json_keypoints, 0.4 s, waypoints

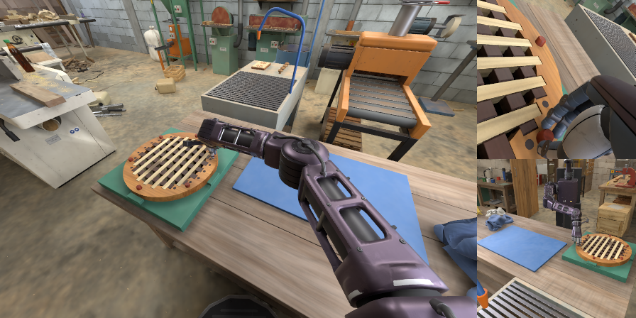R 628 111 80, 2 2 -100, 100 8 2, 10, tips 12 24 105, 21 47 106, 5 47 105, -8 35 50, -18 34 45. Base. Camera 134 1 537, 71 1 -70, 2 -100 0
{"arm": {"points": [625.0, 108.5, 200.3, 612.6, 110.1, 80.0, 642.6, 112.5, 80.7], "thumb": [12.5, 24.4, 104.5], "index": [20.5, 47.4, 106.0], "middle": [4.9, 46.6, 105.0], "ring": [-8.2, 34.6, 50.1], "little": [-17.8, 34.0, 45.4]}, "base": [0.0, 0.0, 0.000]}

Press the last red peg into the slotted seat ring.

{"arm": {"points": [623.0, 100.5, 229.7, 596.0, 100.8, 109.0, 655.1, 105.7, 110.4], "thumb": [12.2, 8.3, 104.6], "index": [20.3, 67.2, 105.0], "middle": [4.5, 65.9, 105.1], "ring": [-8.1, 33.8, 51.7], "little": [-17.8, 33.4, 46.8]}, "base": [0.1, 0.1, 0.000]}
